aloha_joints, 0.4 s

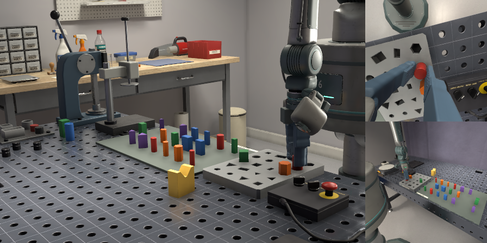R joints -28 57 116 8 6 37, 428 219 49, 1 2 -100, 29 96 2, 24. Torso joints 404. Base. Camera 1148 1090 425, -41 -88 -24, -90 43 -4
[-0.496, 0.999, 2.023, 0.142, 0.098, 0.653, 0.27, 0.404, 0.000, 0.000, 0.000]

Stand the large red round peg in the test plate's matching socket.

[-0.496, 1.020, 2.013, 0.153, 0.088, 0.642, 0.00, 0.403, 0.000, 0.000, 0.000]
